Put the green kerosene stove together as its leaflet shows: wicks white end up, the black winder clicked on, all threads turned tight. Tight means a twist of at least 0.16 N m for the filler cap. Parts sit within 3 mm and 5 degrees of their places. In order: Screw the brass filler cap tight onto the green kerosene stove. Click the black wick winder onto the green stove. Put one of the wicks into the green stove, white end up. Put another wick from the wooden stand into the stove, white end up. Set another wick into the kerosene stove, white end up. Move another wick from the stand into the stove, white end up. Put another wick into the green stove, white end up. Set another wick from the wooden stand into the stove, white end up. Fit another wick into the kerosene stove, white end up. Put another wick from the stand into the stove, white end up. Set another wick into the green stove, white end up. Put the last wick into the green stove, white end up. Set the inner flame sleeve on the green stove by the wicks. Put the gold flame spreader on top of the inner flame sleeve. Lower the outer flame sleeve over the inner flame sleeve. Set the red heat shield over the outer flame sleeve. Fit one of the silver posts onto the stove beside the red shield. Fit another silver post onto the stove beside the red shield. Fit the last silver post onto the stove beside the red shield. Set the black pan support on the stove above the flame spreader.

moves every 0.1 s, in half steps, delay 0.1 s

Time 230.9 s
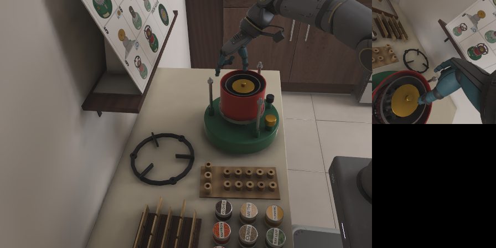C545 R518632431496600499402496478050t513497605i513582605m505537562e587583375

R377564404499524508500
R386582409498526510500i500499500
R399604421501526509500
R415622431501524509500
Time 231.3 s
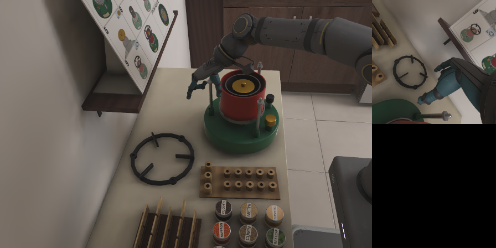C545 R498641415492600499401492492050t513497605i513582605m505537562e583583367

R433642446501524509500
R449654460501522509500e447540493
R467652475502520507500
R481640487502516505500
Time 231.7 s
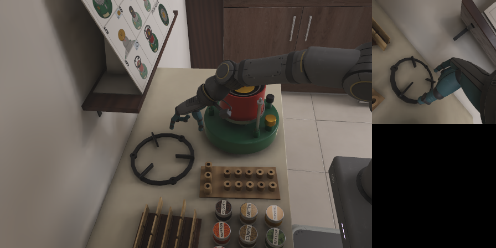C545 R485662405487599500401487506050t513497605i513582605m505537562e575588364

R493612495501512503500
R498580499501508503500
R499546502
hold
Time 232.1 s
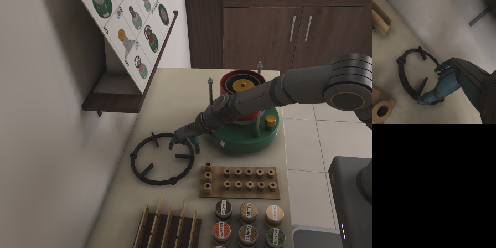C545 R482683403485599502402485513050t513497605i513582605m505537562e568595366

R501506503
hold
hold
hold
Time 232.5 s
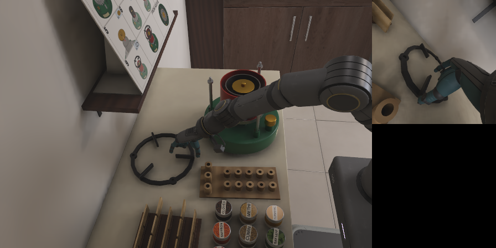C545 R482685403484599503402484514050t513497605i513582605m505537562e568596367

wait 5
R502504501498500499500
R502508501
R504512501
R502514501
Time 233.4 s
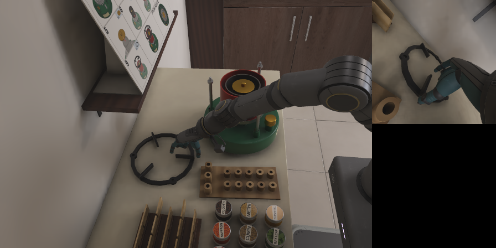C545 R482686403484599502402484514050t513497605i513582605m505537562e567596367

R502514501
R500514500
R500510500
R500506500
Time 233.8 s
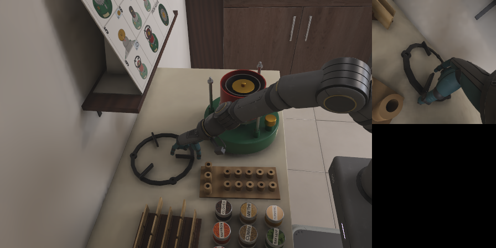C545 R482688403484599502402484514050t513497605i513582605m505537562e567597367

hold
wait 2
R500502500t500505500i500495500
R500504500t500510500i500489500
Rt500511500i500488500
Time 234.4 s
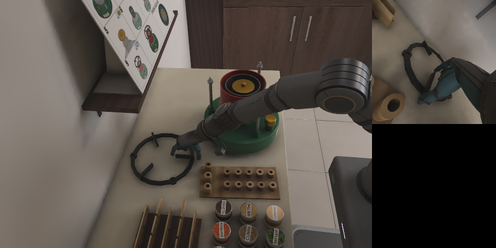C545 R482689403484599502402484514048t513498605i513580605m505537562e566597367

Rt500510500i500501500
Rt500503500i500494500
Rt501514500i501482500m500500498
R500500500t501524498i502470497m500500497
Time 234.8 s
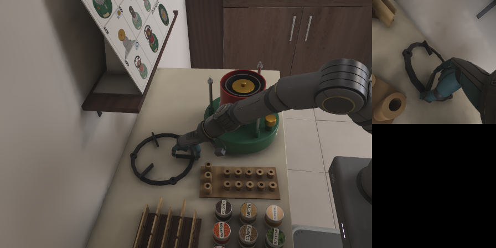C545 R483690403484599502402484514039t512505605i513577605m505537562e566597367

Rt502528496i503469495
Rt502529496m500500497
hold
R500494500i502470495m500500497
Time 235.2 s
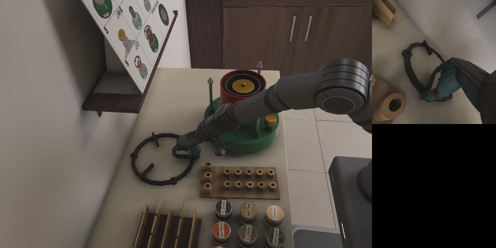C545 R483690403485599502402484514037t513505605i513574606m505537559e566597367

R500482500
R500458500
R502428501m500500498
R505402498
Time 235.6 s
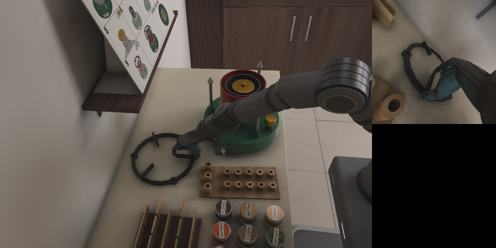C545 R483688402485599502402485514038t513504605i513573606m505537556e567596367

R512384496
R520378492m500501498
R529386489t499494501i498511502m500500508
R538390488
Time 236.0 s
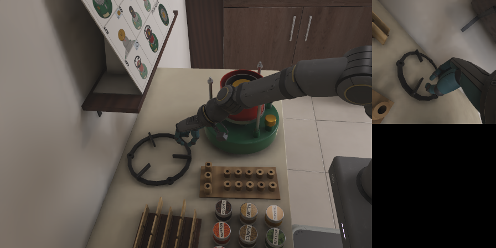C545 R484670402484599502402484514000t514530602i515546601m505537554e575589364

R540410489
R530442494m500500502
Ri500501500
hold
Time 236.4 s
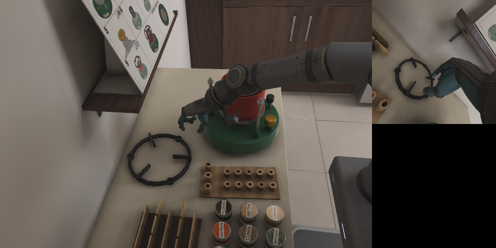C545 R490655400484599502402484514021t512516605i513563605m505537562e585581361

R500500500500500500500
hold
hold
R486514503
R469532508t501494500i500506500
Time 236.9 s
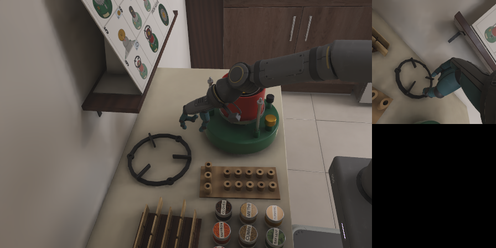C545 R491654400484599502402484514021t512516605i513563605m505536562e586581361

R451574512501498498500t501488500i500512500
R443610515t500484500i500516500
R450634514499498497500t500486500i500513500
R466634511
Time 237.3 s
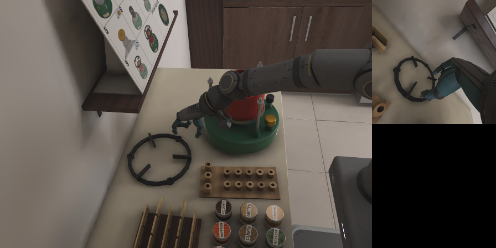C545 R485663401485599502402485513037t513505605i513574606m505536562e577586363

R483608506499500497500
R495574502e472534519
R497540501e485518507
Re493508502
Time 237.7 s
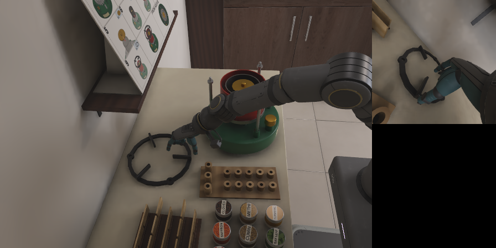C545 R480683402487599501402487513050t513496605i513582605m505536562e568595368

hold
hold
hold
R502502501
R502506501
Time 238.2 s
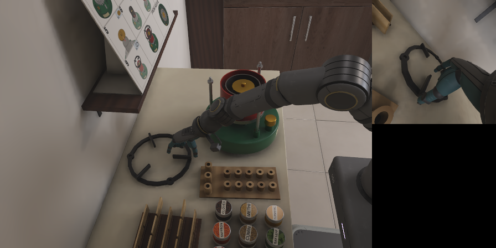C545 R480685402487599502402486513050t513496605i513582605m505536562e567596369

R502510501502498501500
R502514501
R502514501
R502516501
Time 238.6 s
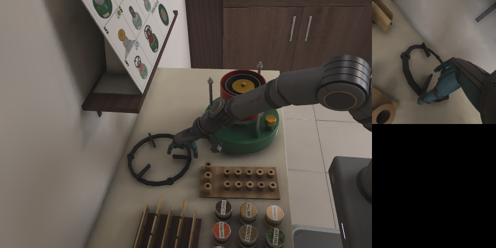C545 R480686402486599502402486512050t513496605i513582605m505536562e567597369

R500514500
R499514502
R499510502
hold
